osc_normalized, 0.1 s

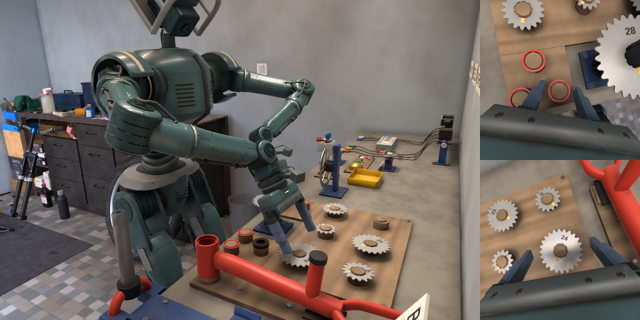R 518 -163 71, 50 -4 -87, -9 -100 -1, 110. L 355 92 35, 41 -18 -89, -41 -91 0, 55. Base. Camera 777 -834 469, -50 82 -28, 86 51 -3

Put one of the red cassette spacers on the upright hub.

[0.000, 0.000, 0.000, 0.000, 0.000, 0.000, -0.99, 0.000, 0.000, 0.000, 0.000, 0.000, 0.000, 0.31, 0.000, 0.000, 0.000]
